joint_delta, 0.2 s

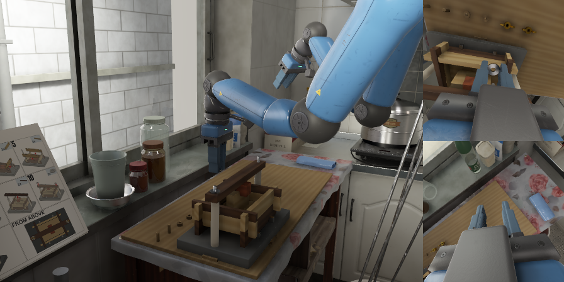R joints 33 8 129 1 -98 -1, 473 -467 356, 54 -34 -77, -53 -85 0, 32. L joints -28 24 80 0 -104 25, 518 -10 168, 1 0 -100, -5 -100 0, 22. Torso joints 820. Base. Camera 97 915 496, 42 -88 -24, -90 -43 1

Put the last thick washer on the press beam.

R500500500501500500500 L446493566503438555478 B500500500
